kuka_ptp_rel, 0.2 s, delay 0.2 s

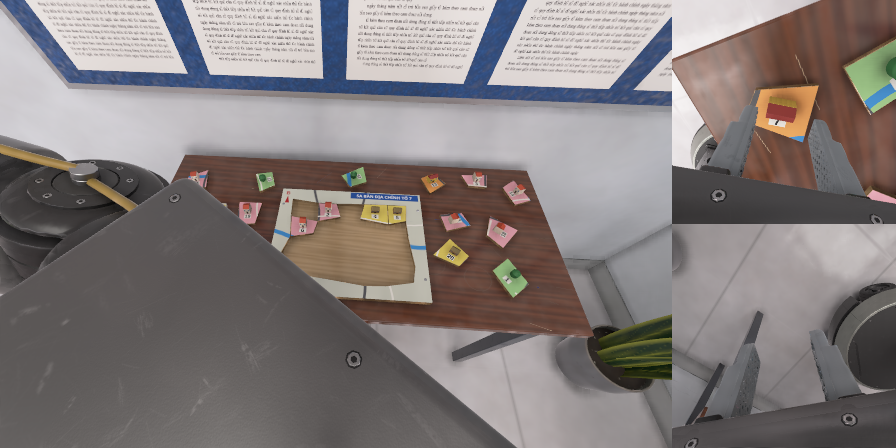R joints 96 71 -123 108 -63 -6 -141, 400 -498 882, 0 0 -100, -100 6 0, 44. L joints 66 121 -126 113 -33 -8 -12, 30 627 843, 0 0 -100, 100 7 0, 44. Torso joints 788. Base. Head 40 57. Camera 104 45 1470, 41 35 -84, 64 -77 0

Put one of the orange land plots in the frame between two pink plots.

R: PTP_REL {A1 0.02, A2 -0.09, A3 0.02, A4 0.04, A5 -0.07, A6 -0.01, A7 0.14}
L: PTP_REL {A1 2.68, A2 -2.54, A3 -5.74, A4 -1.21, A5 3.29, A6 -1.76, A7 0.15}
